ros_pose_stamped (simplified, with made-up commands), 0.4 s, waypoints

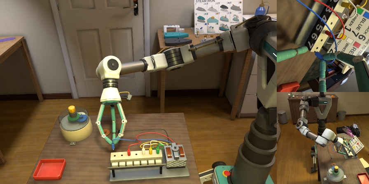R 655 189 101, -7 71 -70, -7 70 71, 28, tips 0 -47 199, 7 2 196, -7 2 196. Camera 506 773 719, 6 -83 -56, -100 -5 -4
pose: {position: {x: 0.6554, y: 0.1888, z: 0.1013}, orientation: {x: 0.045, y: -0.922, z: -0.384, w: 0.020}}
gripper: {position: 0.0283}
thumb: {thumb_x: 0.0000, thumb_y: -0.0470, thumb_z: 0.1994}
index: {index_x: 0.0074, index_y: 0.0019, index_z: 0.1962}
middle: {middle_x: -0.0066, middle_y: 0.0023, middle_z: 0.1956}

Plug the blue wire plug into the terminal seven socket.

pose: {position: {x: 0.6530, y: 0.1967, z: 0.0959}, orientation: {x: 0.035, y: -0.912, z: -0.404, w: 0.057}}
gripper: {position: 0.0129}
thumb: {thumb_x: 0.0000, thumb_y: -0.0466, thumb_z: 0.1996}
index: {index_x: -0.0015, index_y: 0.0017, index_z: 0.1936}
middle: {middle_x: 0.0023, middle_y: 0.0014, middle_z: 0.1924}
